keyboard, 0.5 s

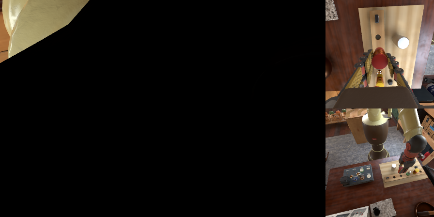R -190 518 297, 0 100 0, 48 0 -88, 34. Camera 707, 9 89 44, 100 -10 0

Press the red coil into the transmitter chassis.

> d108 f1 w37 x34
